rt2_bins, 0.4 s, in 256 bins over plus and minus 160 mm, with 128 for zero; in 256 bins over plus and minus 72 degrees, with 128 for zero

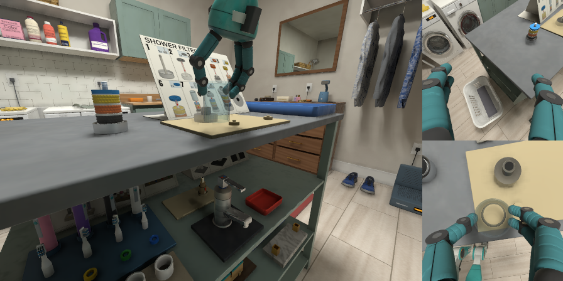R 455 -250 969, 40 1 -92, 1 -100 -1, 49, tips 0 -33 145, 12 33 146, -12 33 146. L 399 287 1136, 72 -33 -61, -55 -81 -21, 126, tips 0 75 145, 12 -74 147, -12 -74 147. Base. Head -33 15. Camera 173 -51 955, 81 -53 -26, -55 -84 0

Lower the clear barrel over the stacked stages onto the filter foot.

0 140 147 182 128 128 129 187 128 128 128 128 128 128 128 128 128 128 128 128 128 128 128 0 128 128 128 128 128 128 128 128 128 128 128 128 128 128
